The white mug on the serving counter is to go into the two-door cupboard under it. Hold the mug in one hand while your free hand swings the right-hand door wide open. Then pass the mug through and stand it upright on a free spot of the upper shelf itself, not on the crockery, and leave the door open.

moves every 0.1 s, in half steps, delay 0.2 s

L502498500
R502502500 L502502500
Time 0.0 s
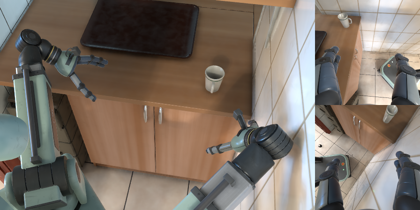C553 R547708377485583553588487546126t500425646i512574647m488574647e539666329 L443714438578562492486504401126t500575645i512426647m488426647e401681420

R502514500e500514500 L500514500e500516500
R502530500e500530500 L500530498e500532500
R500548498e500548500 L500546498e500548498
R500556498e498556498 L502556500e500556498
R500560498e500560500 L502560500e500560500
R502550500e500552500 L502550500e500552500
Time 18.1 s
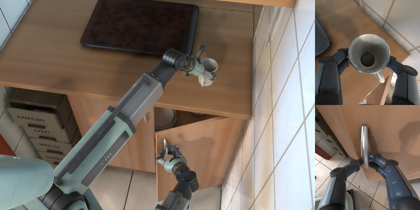C553 R504806414468556576592500539005t500484645i512504646m488509647e513762346 L540742473554571545564500423061t500542645i512463646m488465647e492704427

R555498410500482502500t500499500i500501500m500501500
R547498428500488500500t500497500i500503500m500503500
R534498446500492500500t500495500i500505500m500504500
R518500468t500488500i500518500m500513499
R508500484t500493500i500516500m500514499
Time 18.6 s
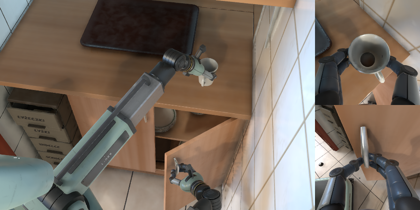C553 R514806396458556572586499551010t500482645i512506646m488512647e525762334 L540742473554571545564500423061t500542645i512463646m488465647e492704427

Rt500498500m500509499
Rm500502500
hold
hold
R512488486498498498500
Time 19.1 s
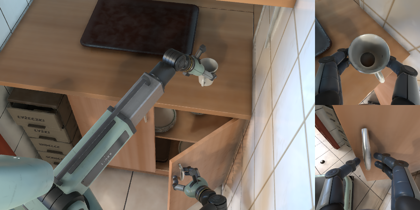C553 R516806393457556571585500552030t500476645i512523646m488524646e526762333 L540742473554571545564500423061t500542645i512463646m488465647e492704427

R526474470494500498500t500505500i500496500m500495500
R540448460488502494500
R548424462484504492500t500502500i500499500m500499500
R546398484480506488500t500505498i500496499m500496499
R540382508476508488500t500501500i500501500m500499500
R526376534474512486500t500507498i500495499m500494499
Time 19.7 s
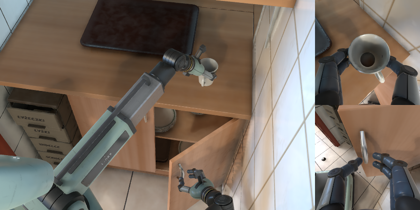C553 R523797387460562567586500551023t500480645i512520646m488520646e530750329 L540742473554571545564500423061t500542645i512463646m488465647e492704427

R514380552474514486500t500513495i500490497m500490497
R495400572474518488500t500517493i500486495m500487495
R479424590474522488500t500494502i500503501m500504501
R461452606476524490500t500488505i500508503m500508503
R447472616476526490500
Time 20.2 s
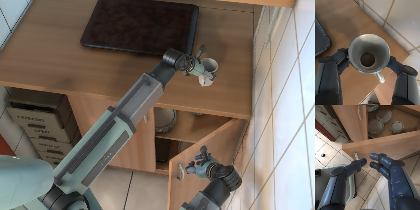C553 R527774396472577557590501543000t500495640i512509643m488508643e527726344 L540742473554571545564500423061t500542645i512463646m488465647e492704427

R439494620478526492500
R439514616478526492500
R449554594482524494500
R463586566484520494500
R482600526488516496500
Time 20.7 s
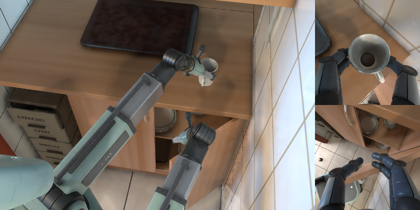C553 R516772420487588546597501526019t500481645i512518646m488517646e512721371 L540742473554571545564500423061t500542645i512463646m488465647e492704427

R500592492492514498500
R516562458496516500500
R531532436498518500500
R539510422500520500500
R543502414500524500500
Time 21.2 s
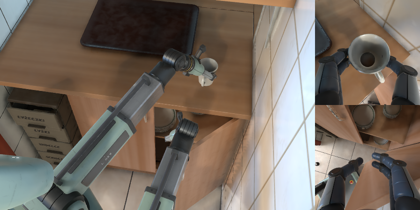C553 R515789422494591540599500513019t500481645i512518646m488517646e509733372 L540742473554571545564500423061t500542645i512463646m488465647e492704427

R545498416500526500500
R547498420500526500500
R551498424500526500500
R557498426500526500500
R561498428500524500500
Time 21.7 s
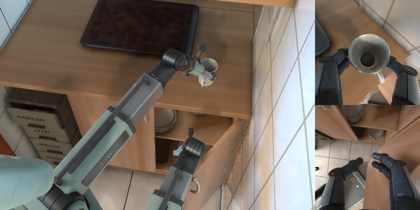C553 R524790405501591541600500496019t500481645i512518646m488517646e512733356 L540742473554571545564500423061t500542645i512463646m488465647e492704427

R563498433500524500500
R562498441500522500500
R560498446498522498500
R554498456498518498500
R546498466500514500500
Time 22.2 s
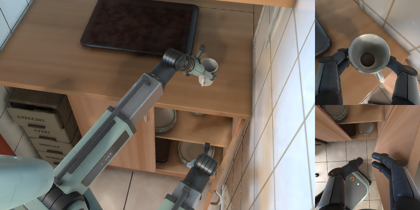C553 R537790391508591540598501479019t500481645i512518646m488517646e519733345 L540742473554571545564500423061t500542645i512463646m488465647e492704427

R542498472500512500500
R538498474500512500500 L500498496
R536498476500510500500 L500498478
R532494480500508500500 L502500456500498500500
R518478486502500498500 L505502426500496500500
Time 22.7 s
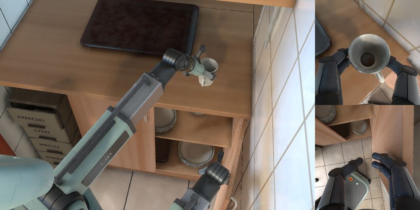C553 R547790384512591539595500469019t500481645i512518646m488517646e524733340 L540742473554571545564500423061t500542645i512463646m488465647e492704426

R504454492506492498500 L507506402500494500500
R492424496510482496500 L507508384500494500500
R484398498512474496500t500494500i500506500m500507500 L507508372500492500500
R478380502514468496500t500490500i500510500m500510500 L507508368500492500500
R474374504516464498500t500491500m500509500 L507510370500492500500
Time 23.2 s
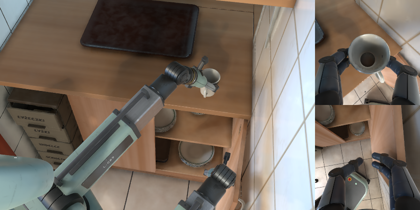C553 R549782382512590543596500473020t500481645i512518646m488518646e525726336 L542744456553571547567500425061t500542645i512463646m488465647e492706407

R472378508516464498500 L507508380498494500500
R472392508514468498500 L507508394498494500500
R476414508512474500500 L507504418
R482438506508482500500 L504504440
R490464504506488500500 L502500466
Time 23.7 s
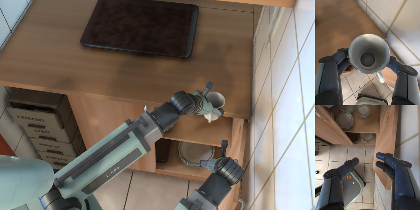C553 R543757383502585553600500496039t500471645i512528646m488528647e525710333 L543746430550571550571500429061t500542645i512463646m488465647e492709385

R494484502502494500500 L500500484
L500498494
hold
R500498500
hold
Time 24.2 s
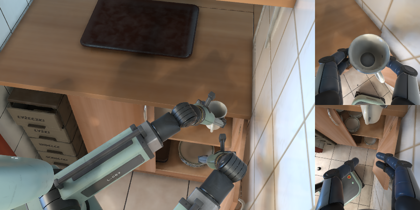C553 R541751384498583556600500503040t500471645i512528646m488528647e526707332 L544746424550571550571500429061t500542645i512463646m488465647e492709382

L502508502
L504530504500502500500
L506560508500504500500
L508588512500508500500
L512610514500510500500
L514624518500510500500
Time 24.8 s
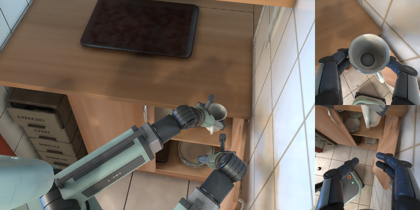C553 R541751384498583556600500503040t500471645i512528646m488528647e526707332 L545755426551571549569500428061t500542645i512463646m488465647e492716383

L514632518500510500500
L512634518500510500500
L512634518500512500500
L514634518500512500500
L514634520500512500500
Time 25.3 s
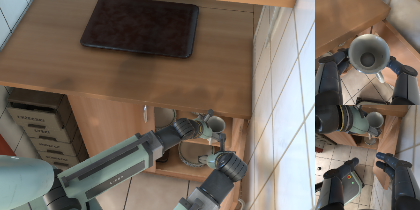C553 R541751384498583556600500503040t500471645i512528646m488528647e526707332 L548783429555571545563500423061t500542645i512463646m488465647e494737389

L514636518500510500500
L512634524500508500500
L508632532
L502626546500500500500
L495620562500494500500
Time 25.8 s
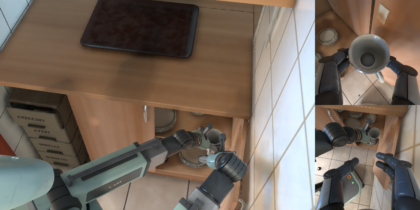C553 R541751384498583556600500503040t500471645i512528646m488528647e526707332 L551812434558571541558500419061t500542645i512463646m488465647e496761396

L489608578500486500500
L483594594500478500500
L477578604500470500500
L471562608500466502500
L469550612500464502500
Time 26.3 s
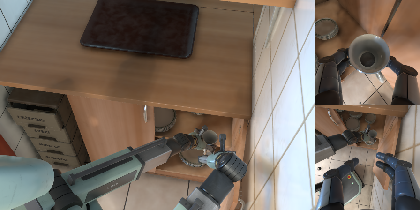C553 R541751384498583556600500503040t500471645i512528646m488528647e526707332 L549835451553571547566500425061t500542645i512463646m488465647e499780408

L469546612500464500500
L471542608500466500500
L475538596500470500500
L483534580500476500500
L491532564502484500500
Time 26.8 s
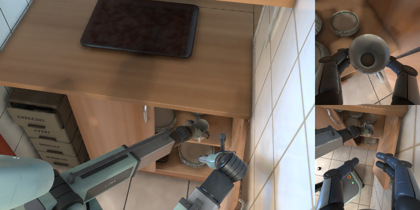C553 R541751384498583556600500503040t500471645i512528646m488528647e526707332 L542846474540571558583500444061t500542645i512463646m488465647e502790423

L498532550
L502528538
L502522528
hold
hold
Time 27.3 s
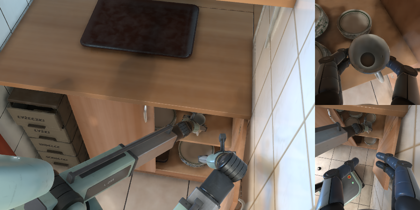C553 R541751384498583556600500503040t500471645i512528646m488528647e526707332 L541852485536571561586500450061t500542645i512463646m488465647e505797432

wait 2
L500500498
L500502498
L500506500
L500508500
L500508500
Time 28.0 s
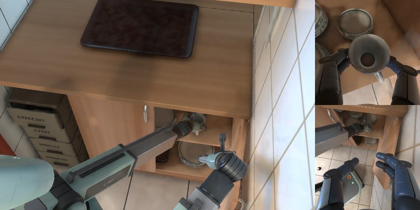C553 R541751384498583556600500503040t500471645i512528646m488528647e526707332 L541854486536571561586500450061t500542645i512463646m488465647e505798433

L500508500
L500508498
L500496500
L500496498
hold
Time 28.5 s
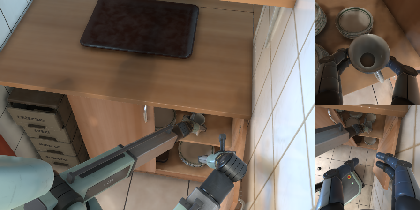C553 R541751384498583556600500503040t500471645i512528646m488528647e526707332 L541855486536570561586500449061t500542645i512463646m488465646e505800433

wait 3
L500498500t500480497i500516498m500517497
Lt500492499i500507499m500507499
Lt500501500i500499500m500499500
Lt500503500i500497500m500497500
Lt500504500i500495500m500495500
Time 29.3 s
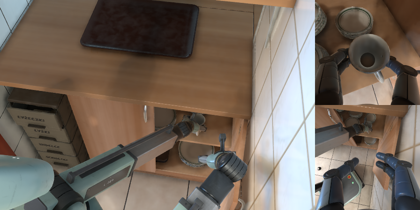C553 R541751384498583556600500503040t500471645i512528646m488528647e526707332 L541855486536571561586500450063t500543645i512462647m488464647e505799433

Lt500511500i500487500m500485500
Lt500509500i500489500m500487500
Lt500503500i500493500m500492500
hold
hold
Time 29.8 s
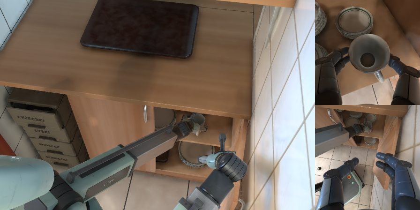C553 R541751384498583556600500503040t500471645i512528646m488528647e526707332 L541855486536571561586500450085t500552645i512450647m488450647e505799433

L500498498t500502500i500497500m500497500
L494488490t500507500i500493500m500493500
L486476478t500506500m500493500
L480460466
L474452456
L472450448
L470454442498498500500
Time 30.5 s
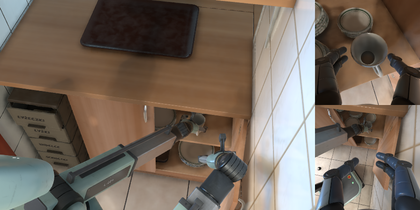C553 R541751384498583556600500503040t500471645i512528646m488528647e526707332 L539851482536570561586500450097t500557645i512444647m488444647e502794428

L467458430
L463462416
L459466402500500500500
L457468394
L455470388
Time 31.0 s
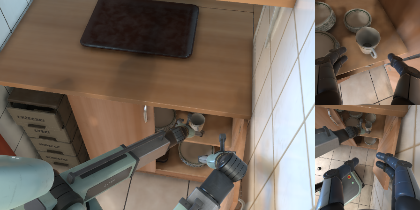C553 R541751384498583556600500503040t500471645i512528646m488528647e526707332 L532842468535571561587500450097t500558645i512443647m488443647e494786413

L455470388
L459472396
L463476408
L471480428
L480486448
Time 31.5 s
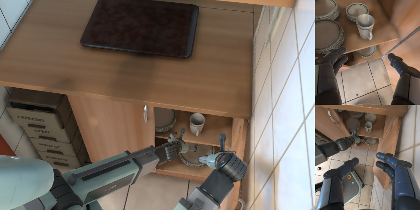C553 R541751384498583556600500503040t500471645i512528646m488528647e526707332 L523836445535571561587500450097t500558645i512443647m488443647e484779393

L488490470
hold
hold
hold
hold
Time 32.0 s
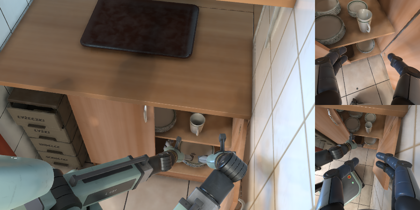C553 R541751384498583556600500503040t500471645i512528646m488528647e526707332 L520834436535571561587500450097t500558645i512443647m488443647e481777387

hold
hold
hold
hold
hold
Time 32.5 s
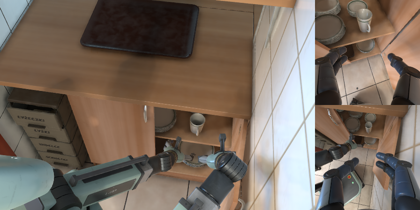C553 R541751384498583556600500503040t500471645i512528646m488528647e526707332 L520834436535571561587500450097t500558645i512443647m488443647e481777387

hold
hold
hold
hold
hold
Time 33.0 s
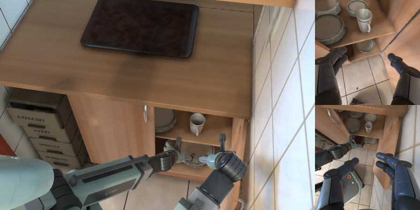C553 R541751384498583556600500503040t500471645i512528646m488528647e526707332 L520834436535571561587500450097t500558645i512443647m488443647e481777387

done
